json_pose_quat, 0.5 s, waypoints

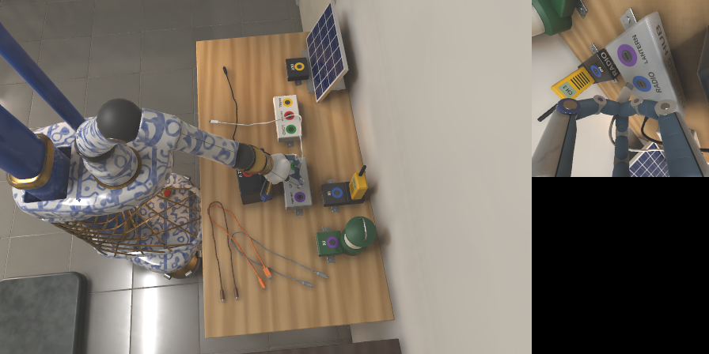R 641 -108 899, 66 2 -75, -38 87 -32, 0, tips 0 -10 132, 4 2 131, -7 7 133. Base. Camera 519 -564 2034, 2 38 -93, 100 -10 -2
{"arm": {"position": [0.641, -0.108, 0.899], "rotation": [0.344, -0.240, 0.904, -0.083], "gripper": 0.000, "thumb": [0.000, -0.010, 0.132], "index": [0.004, 0.002, 0.131], "middle": [-0.007, 0.007, 0.133]}, "base": [0.000, 0.000, 0.000]}

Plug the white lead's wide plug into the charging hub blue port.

{"arm": {"position": [0.641, -0.104, 0.893], "rotation": [0.343, -0.199, 0.915, -0.070], "thumb": [0.000, -0.001, 0.126], "index": [-0.006, -0.004, 0.123], "middle": [0.004, -0.002, 0.123]}}
